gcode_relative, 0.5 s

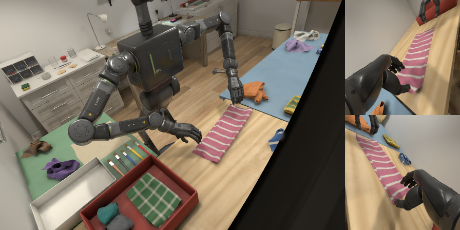R 330 -114 875, 24 21 -95, 69 66 31, 50, tips 15 14 124, 21 79 125, 4 80 125, -13 80 121, -28 82 109. L 311 267 868, 24 -22 -94, -67 66 -33, 50, tips 15 -15 124, 21 -79 126, 4 -80 125, -13 -80 122, -27 -82 109. Base. Camera 844 -559 1619, -63 44 -64, 67 72 -17

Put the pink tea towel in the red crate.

T1 G91 G1 X52.7 Y53.6 Z5.2 A-3.8 B3.8 C15.9 S52.2
T2 G91 G1 X13.7 Y-40.0 Z7.3 A0.8 B1.3 C-18.2 S51.8
